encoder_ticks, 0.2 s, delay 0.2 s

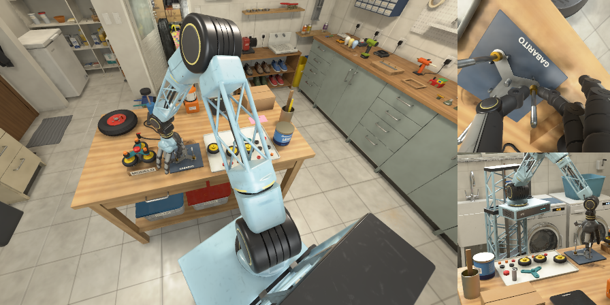R joints 13 41 24 108 -26 37 -84, 692 55 932, 0 0 -100, -34 94 0, 12, tips 0 -20 176, 30 95 177, 0 16 178, -30 96 176. Torso joints 563. Camera 4 160 1711, 54 -37 -76, -56 -83 0
2198,2510,2316,3278,1757,2464,1092,12,0,-20,176,30,95,177,0,16,178,-30,96,176,563

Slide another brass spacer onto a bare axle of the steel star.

2194,2520,2309,3280,1751,2451,1096,0,0,-12,173,30,95,177,0,4,173,-30,96,176,563
